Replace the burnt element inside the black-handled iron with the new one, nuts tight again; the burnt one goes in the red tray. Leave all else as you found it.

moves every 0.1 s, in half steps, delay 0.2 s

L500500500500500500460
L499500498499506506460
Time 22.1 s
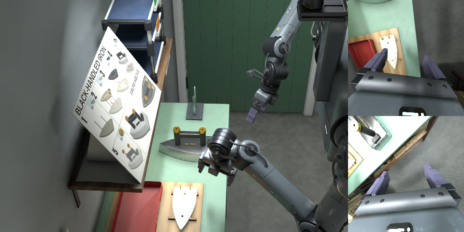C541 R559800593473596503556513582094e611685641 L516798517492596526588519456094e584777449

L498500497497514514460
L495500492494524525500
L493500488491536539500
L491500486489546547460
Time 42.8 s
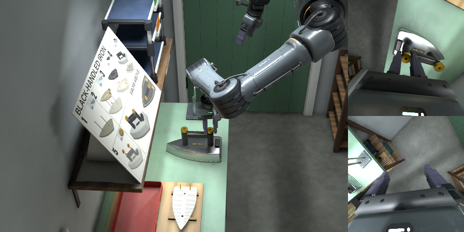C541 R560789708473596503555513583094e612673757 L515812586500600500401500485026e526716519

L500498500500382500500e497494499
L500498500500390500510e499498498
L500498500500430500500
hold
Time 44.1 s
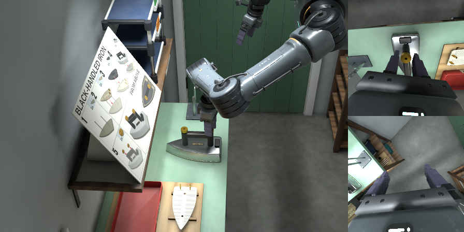C541 R560789708473596503555513583094e612673757 L515812586500600500454500411036e526716519

L500500500500618500500
L501500502500618500500e486474509
L501500502500618500500
L498500501500618500500
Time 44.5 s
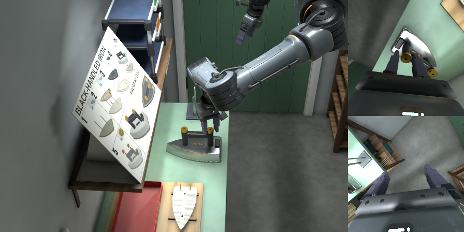C541 R560789708473596503555513583094e612673757 L515812586500600500402500480036e523711521

L500500500500618500500e488472510
L500498500500618500500
L500498500500618500500e487468513
L500500500500618500500
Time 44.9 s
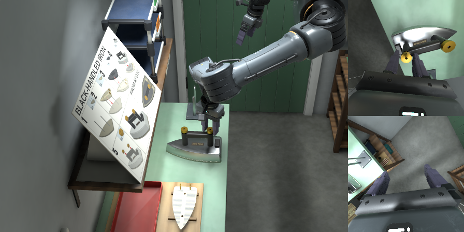C541 R560789708473596503555513583094e612673757 L515812586500600500423500564036e520705523

L500500500500618500500
L500500500500618500500e488468519
L500500500500618500500
L500500500500618500500
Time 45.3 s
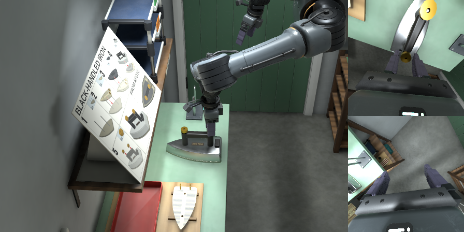C541 R560789708473596503555513583094e612673757 L515812586500600500502500600036e518699527

L500500500500618500500e495484508
L500500500500618500500e500500500
L500500500500618500500e499498503
L500500500500618500500e499498503
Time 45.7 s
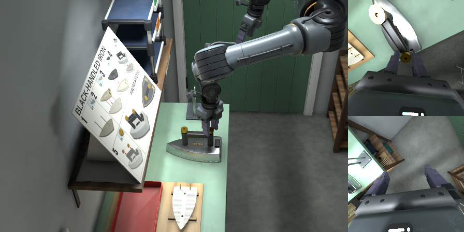C541 R560789708473596503555513583094e612673757 L515812586500600500580500560036e516693530

L498498501500620500500e501502494
L499500498500618500500e501500497
L499500498500618500500e499496506
L500500500500610500464e499498503
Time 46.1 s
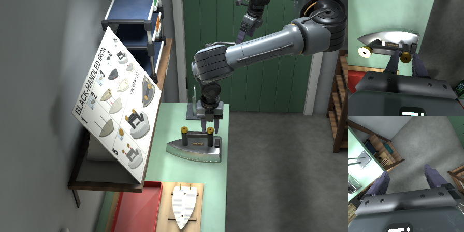C541 R560789708473596503555513583094e612673757 L515812586500600500597500475036e516693530

L500500500500568500500
L502500499500524500500
hold
hold
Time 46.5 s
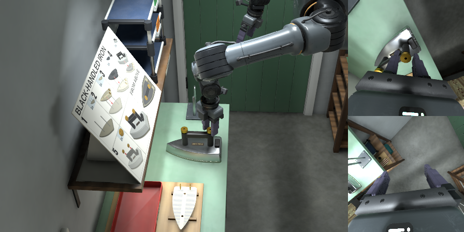C541 R560789708473596503555513583094e612673757 L515812586500600500563500422032e516693531

hold
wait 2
L500500500500450500500
L500500500500400500500
L500500500500384500500
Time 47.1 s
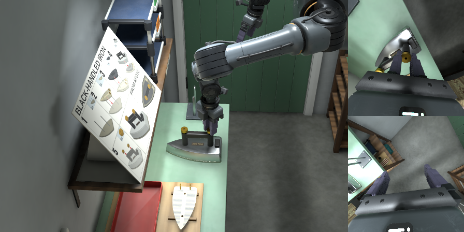C541 R560789708473596503555513583094e612673757 L515812586500600500566500425025e516692531

L500500500500382500500
L500500500500382500500
L500500500502382499500
L500500500502382499500e511524484
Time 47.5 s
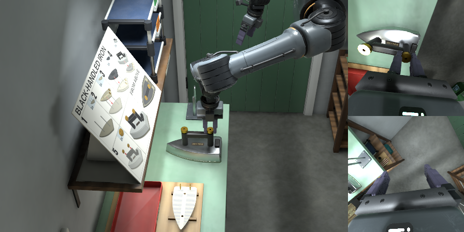C541 R560789708473596503555513583094e612673757 L515812586500600500600500504025e518699526

L500500500500382500500
L500500500500382500500
L500500500500382500500
L500500500500380500500
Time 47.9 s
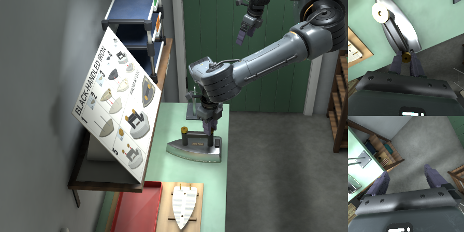C541 R560789708473596503555513583094e612673757 L515812586500600500560500580025e520705523

L500500500500382500500
L500500500500382500500e512520493
L500500500500382500500
L500500500500382500500
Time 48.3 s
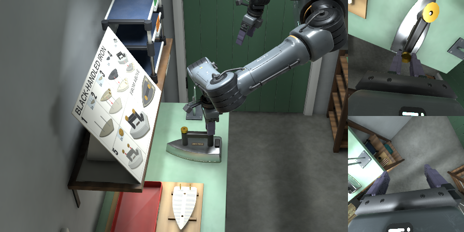C541 R560789708473596503555513583094e612673757 L515812586500600500474500597025e524712520

L500500500500382500500e512522493
L500500500500382500500e501502497
L500500500500380500500
L500500500500380500500e500498500
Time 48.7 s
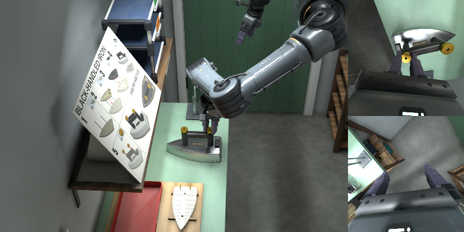C541 R560789708473596503555513583094e612673757 L515812586500600500409500540025e526716519

L500500500500382500500e499496498
L500500500500382500500e499498498
L500500500500382500500e499498498
L500500500500382500500
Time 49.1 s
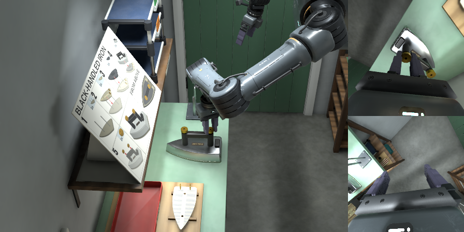C541 R560789708473596503555513583094e612673757 L515812586500600500412500453025e526716519

L500500500500390500511
L500500500500430500500
hold
L500500500500496500500
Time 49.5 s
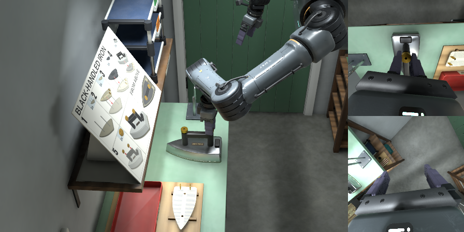C541 R560789708473596503555513583094e612673757 L515812586500600500474500403025e527718518

hold
hold
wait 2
L500500500500550500500e492486503
L500500500500600500500
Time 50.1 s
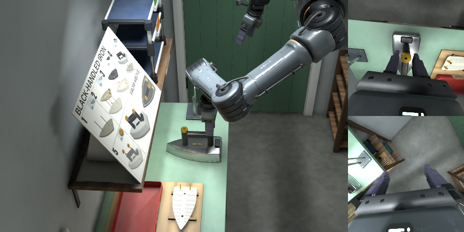C541 R560789708473596503555513583094e612673757 L515812586500600500479500402036e528719518

L498498501500618500500
L500500500500618500500e485474507
L500500500500618500500
L500500500500618500500
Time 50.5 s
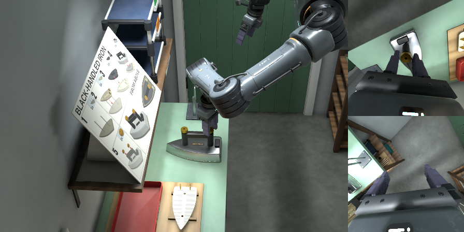C541 R560789708473596503555513583094e612673757 L515812586500600500428500431036e526716519

L501500502500618500500e486474509
L503500501500618500500
L500498500500618500500
L500500500500618500500e488472510
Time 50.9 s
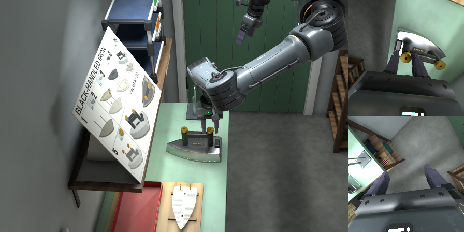C541 R560789708473596503555513583094e612673757 L515812586500600500401500513036e523710521

L500500500500620500500
L500500500500620500500
L500500500500618500500e486468516
L500500500500618500500
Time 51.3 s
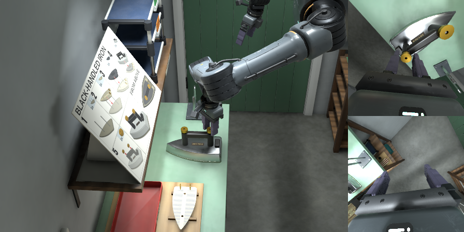C541 R560789708473596503555513583094e612673757 L515812586500600500449500586036e520704523

L500498500500618500500
L500500500500618500500e490470521
L500500500500618500500
L500500500500618500500e493476511
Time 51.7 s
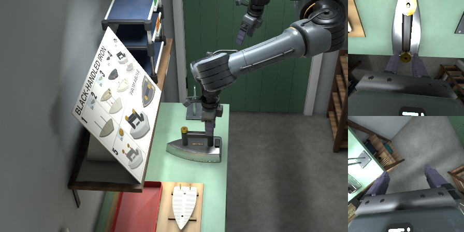C541 R560789708473596503555513583094e612673757 L515812586500600500536500593036e517698527

L499500498500618500500e497490507
L500500500500618500500e501500497
L500500500500618500500e501502494
L500500500500618500500e500500500
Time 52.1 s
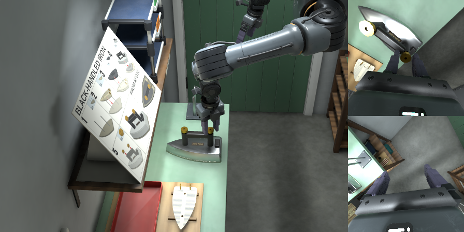C541 R560789708473596503555513583094e612673757 L515812586500600500595500530036e516693531

L500500500500618500500e500500500
L500500500500610500464e499498503
L500500500500568500500
L500498500500524500500
